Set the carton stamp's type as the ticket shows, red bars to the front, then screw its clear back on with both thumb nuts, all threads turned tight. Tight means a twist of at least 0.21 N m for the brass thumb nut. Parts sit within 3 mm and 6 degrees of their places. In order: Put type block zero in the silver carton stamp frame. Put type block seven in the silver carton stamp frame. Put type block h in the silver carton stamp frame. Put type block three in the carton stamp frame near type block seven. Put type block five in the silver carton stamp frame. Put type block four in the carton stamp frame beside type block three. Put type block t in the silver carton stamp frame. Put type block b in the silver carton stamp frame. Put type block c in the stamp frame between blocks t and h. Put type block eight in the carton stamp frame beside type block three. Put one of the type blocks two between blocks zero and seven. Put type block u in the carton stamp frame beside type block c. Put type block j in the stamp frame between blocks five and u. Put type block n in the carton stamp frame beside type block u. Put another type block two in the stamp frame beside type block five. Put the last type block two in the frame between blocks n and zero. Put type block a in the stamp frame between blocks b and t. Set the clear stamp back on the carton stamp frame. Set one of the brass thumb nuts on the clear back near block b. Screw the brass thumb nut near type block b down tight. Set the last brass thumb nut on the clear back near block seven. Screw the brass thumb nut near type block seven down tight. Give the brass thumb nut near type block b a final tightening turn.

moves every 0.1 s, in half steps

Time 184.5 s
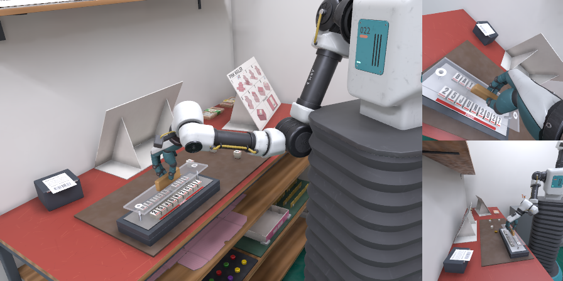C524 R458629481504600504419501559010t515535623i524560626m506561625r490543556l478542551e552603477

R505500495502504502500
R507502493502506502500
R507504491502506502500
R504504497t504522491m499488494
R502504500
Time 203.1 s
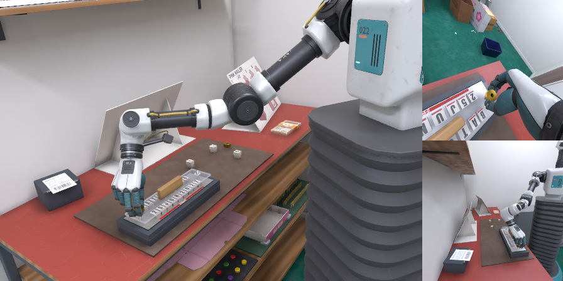C524 R440639454501600500486501401022t516529624i523566625m507567625r490541563l479539557e519580483

R504494499500580500500r500500497l501500498
R504496499500596500500m500494498l501501498
R504496499502604502500t502511497i499495499r500500497l500501498
R502496498502608502500t502512497l500500498
R502496498502606500500m500493498r500501497l500500498
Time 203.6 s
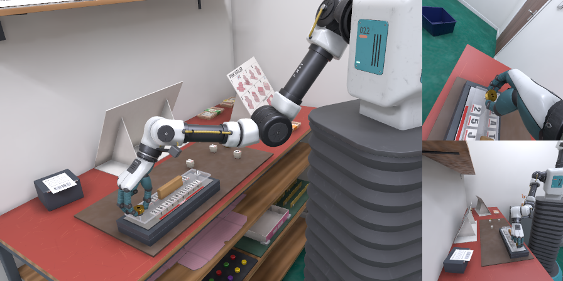C524 R440639454501600500417500444021t515530624i524565625m506567625r490540559l479540554e537596480

R502496498500604500500i499494499l500501498
R502496500502604500500
R502496500502602500500
R502496500504602500500r499501499l500501499
R502496500502602498500t501510497m500494498
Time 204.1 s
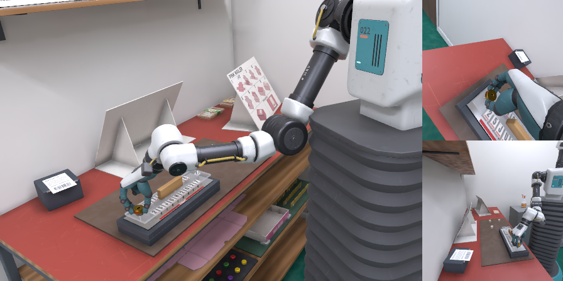C524 R440639454500600499405501532021t516530624i524566625m507567625r490542557l478541552e542595465

R504496500502600498500t500508498i499495499m500495499
R504494500502590500500t500504499i499498499m500498499
R504496500502568500500t499500500i500501500m500501500r501499501l500499501
R504496500502518500500t500498500i500503500m500503500
R504494500500464500500t500498500i500503500m500504500
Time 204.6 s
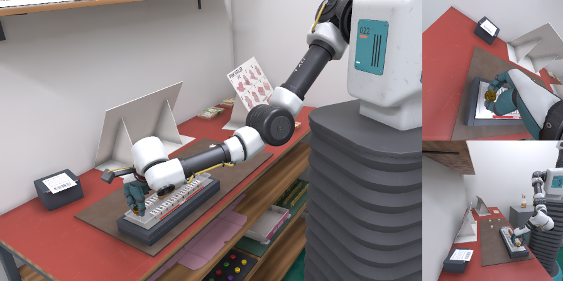C524 R440638454500600500442500581025t516527625i524567625m507568625r490541557l478541552e532585457

R506496501500424500500m500502500
R504496500500406500500m500499500
R502498498500398500500t499498500i500501500
R500496498498396500500
R500496498498398500500
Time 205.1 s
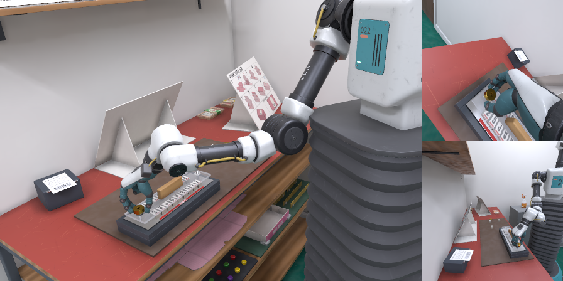C524 R441638454501600500401501516029t516525624i524570625m507569625r491541557l478541552e542596467

R502496498498398502500
R502496498498398502500r500500502l501500501
R502496498498396500500l501499502
R500494496498394500500
R502496496498394500500r500500502
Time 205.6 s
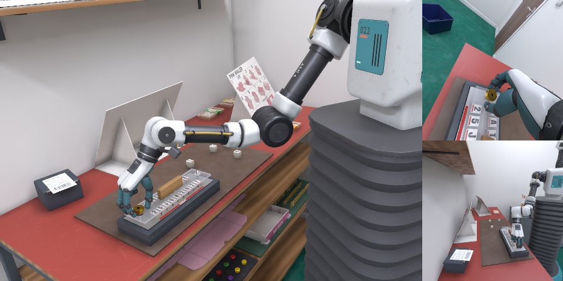C524 R440639454500600501428501431030t516525624i524570625m507569625r491541559l479540554e535594482

R502494498498398500500m499500500l500500501
R502494500498408498500t499504500i499495500m499496500r499499507l500499506
R502494498498422498500m499500500
R502494498498442498500t500501500i499500500
R504494499498470500500t500504498i500500499m500499499r500501500l501500500
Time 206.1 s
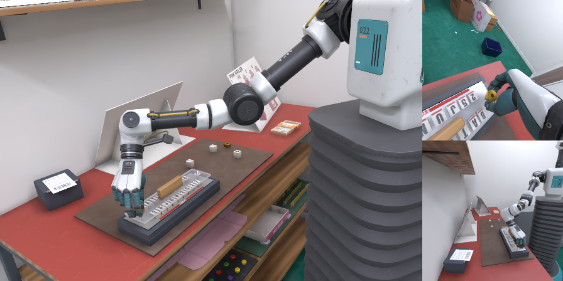C524 R440639454501600501494501400025t515527625i523566625m506568625r490540566l479539560e516576482

Rt501510497i500498499m500495498r500500497l501500497
Rt501513497i500495499m500494498
R504494499500500500500t500507498i500498499m500497499r500500497
R502494496500502500500t500508498i500497499m500496499r500500497l501500497
R502494496500518500500m500495499
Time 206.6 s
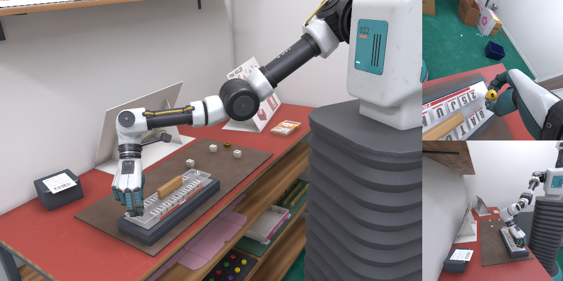C524 R440639455501600500498500400023t515529624i524566624m506567624r490540562l479539556e515574482

R504494497500540500500t500509498r500500497
R504494497500560500500t501511498i499496500r500501497l500500498
R504494497500582500500t502512497m500495498l500500498
R504494497502598502500t502513496i499496499m500494498r500501497l500501498
R504496499502606502500
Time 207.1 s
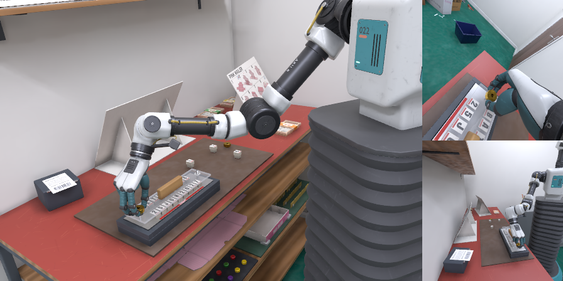C524 R440638454501600500442501418021t515529624i523565625m506567625r490541558l479539553e531592484

R502496498500606502500t502513497i499494499m500492498r500501498l500501499
R502496498500606500500i499494499m500491497l500501499
R502496498502604500500r499501499
R502496500504604500500
R502496500504604500500t502510497i499495498m500493497r500502499l500501500
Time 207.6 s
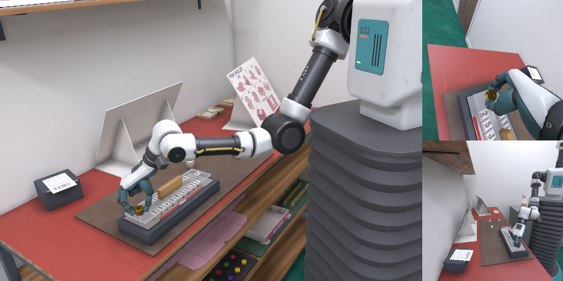C524 R440638454501600499400501497021t515530624i524566625m506567625r490542556l478541551e543597471

R502496500502604500500t502508498i499496499m500494498
R502496500502604500500t501507498
R504496500504600500500t501507498i500496499m500495498
R504496500504586499500t500503499i500498499m500498499
R504496500502566500500t499499500i500501500m500501500r500499500
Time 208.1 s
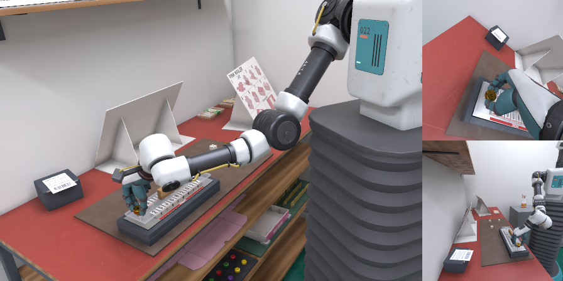C524 R440638454500600499434500575022t517529624i524566625m507567625r490543556l478542551e535587458

R504494500500514500500t499497500i499503500m500503500
R504494500500458500500i499503500m500503500
R504498500500420500500i500502500
R504498499500406500500i501500500m499500500
R502496500500400500500t500498500m500499500r500499502l500499501
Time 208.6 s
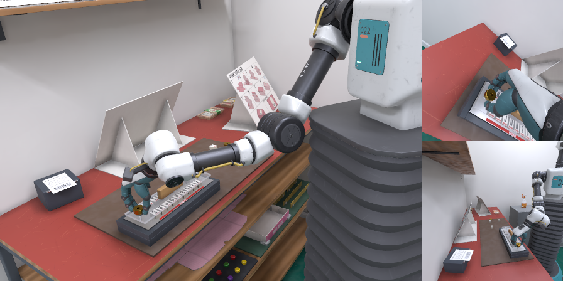C524 R441638454501600499413501549028t516526624i524570625m507570625r490542556l478542551e540593462

R500496500500396500500i500499500
R500496498500398502500l500499501
R502496498498398502500r500500502l500500502
R502496498498396500500r500500503l501499504
R502494500498394500500r500500504
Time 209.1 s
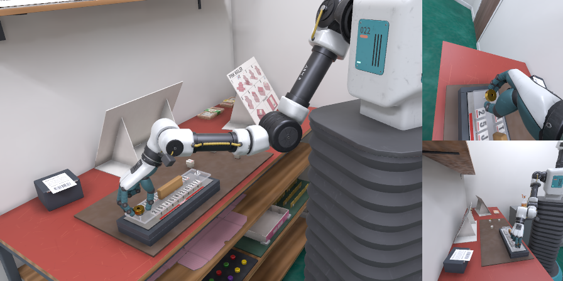C524 R440639454501600501408501460030t516525624i524569625m507570625r490541559l478540554e540597477

R502494498498394500500r499500503l500500502
R502496498498396500500t499500500l500500502
R502496498498400500500i500501500r500500502
R500494500498410498500t500501500i500499500r500499504l501499503
R500494500498424498500t500506499i500497499m499497499r500499503l501499502
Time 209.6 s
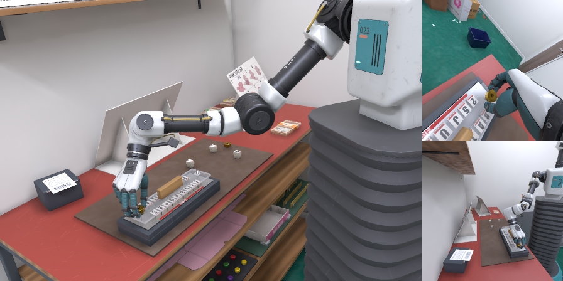C524 R440639454500600501474501404029t515525624i524569625m507569625r490541564l478540558e522584484

R502492498498456500500t500501500i500499500m500499500r500499502
R506494499500504500500t500506499i499498500m500497500r500500499
R506494499500544500500t500511498i499496500m500496499r500500497l500500498
R506496499500572500500t501513497i499494499m499494498l501500497
R504496497500592500500r500500497
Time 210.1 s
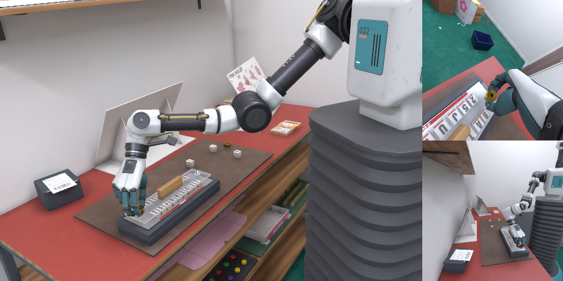C524 R440638454501600500465501406022t514529624i523566625m506567625r490540563l479539557e525586484

R504496497500604500500t502512497i500493498m500492497r500500497l501501497
R502496498500608500500
R502496498502606500500r500500497l500500498
R502496498502604502500r500501497l500500498
R502496498502604502500
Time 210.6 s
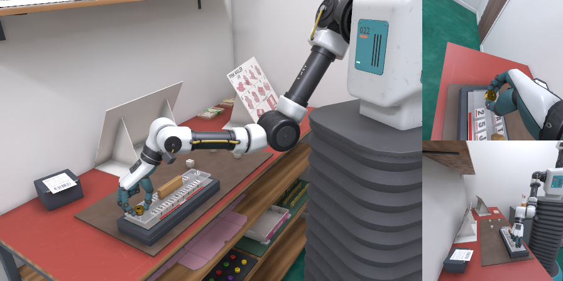C524 R440638454501600499404501472021t514530624i524565625m507567625r490540559l479540554e541597475

R502496498502604500500
R502496498502604500500t502512497r500501498l500501499
R502496498504604500500
R502496498504602499500
R502496498502594498500t501506499i499497500m500496499
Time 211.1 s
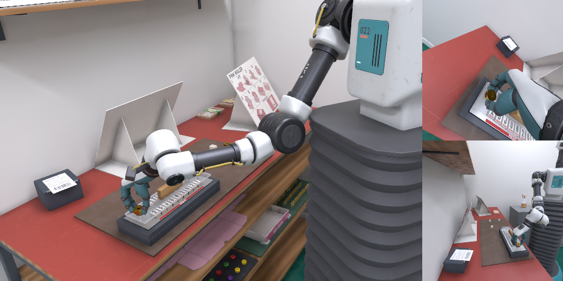C524 R440639454500600499419501559021t515530624i524565625m507567625r490542557l478541552e538591461

R504496500502578500500t499500500i500499500m500499500r500500501l500499501
R504496500502536500500t500498500i500502500m500502500
R504496500502480500500t500498500i500503500m500503500
R504496500500434500500
R504496500500408500500m500501500
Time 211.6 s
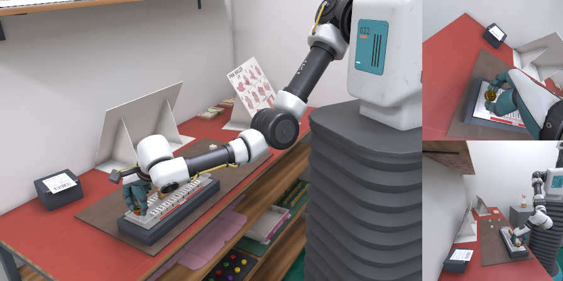C524 R440639454500600500427501568027t515527624i524568625m507570625r490542558l478540553e536589460

R504496500500400500500m500499500
R502496500500398500500
R500496498498398502500
R500496498498398502500i500498499
R502496498498396502500
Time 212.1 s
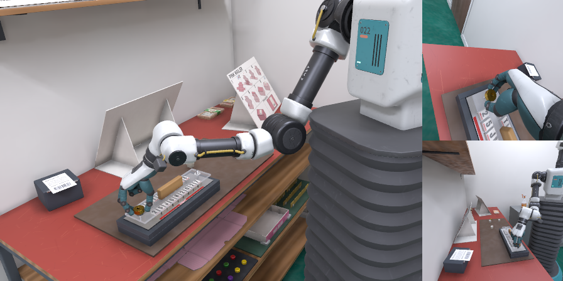C524 R441639454501600500401501485027t515527624i524569625m507569625r490542558l478540553e542597473

R502494498498396500500t500498500r500500502l501500502
R500494498498394500500i499500500
R502496500498396500500r500499502
R500494500498398500500
R500494498498404498500t500504500i500497500m499496500r500499506l500499505
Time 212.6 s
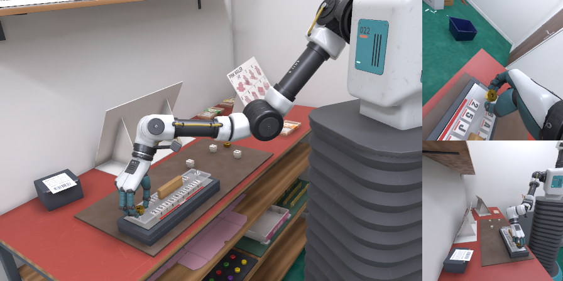C524 R440639454500600501452501412029t515525624i524569625m507569625r490541560l479540555e528590484

R500492498498416498500m499500500
R502494498498436500500i500497500
R504494499498462500500t500504499i499500500m500498499
Rt500509497i499498499m500495498r500500498l500501498
R504494499t500514496i499496499m500493498r500500497l501500497
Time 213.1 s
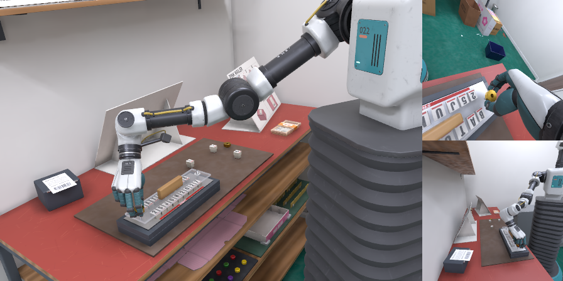C524 R440639454501600500499500400023t516528624i523566625m506567625r490540565l479539559e514573481

Rl501501497
Rt500508498i500497499m500496499r500500497l501501497
Rr500500497
R502494496500504502500l500500498
R502494498502524502500i500498500r499500497l500500498
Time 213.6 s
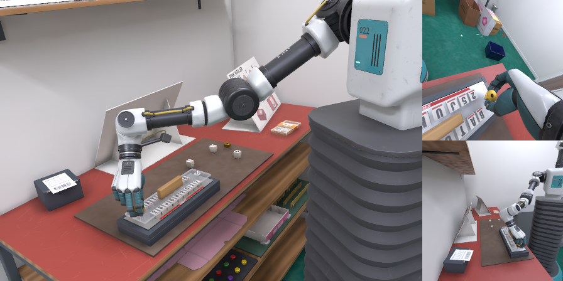C524 R440639454500600500498500400022t516528624i523565624m506566625r491540560l479540555e515574482

R504494499502544500500
R504494499500564500500r500501497l500501498
R504494499500586500500t500509498m500495499r500501498l500501498
R504494499500602502500
R502496498500608502500t501510498i499497499r500501499l500501499
